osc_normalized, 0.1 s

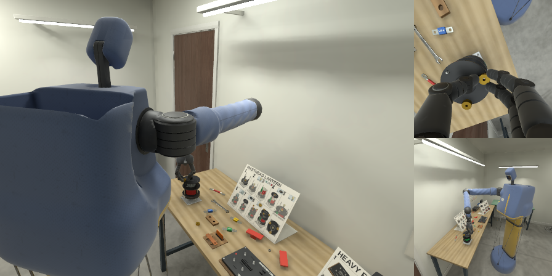R 703 -66 1028, 1 0 -100, -28 96 0, 13, tips 0 -19 176, 15 17 178, -15 15 178. Base. Camera -627 -501 1780, 92 21 -32, 23 -97 3

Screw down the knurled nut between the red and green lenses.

[0.001, 0.001, 0.002, -0.001, -0.001, -0.293, 1.00, 0.000, 0.000, 0.000, 0.000, 0.000, 0.000, 0.000, 0.000, 0.000, 0.000, 0.000, 0.000]
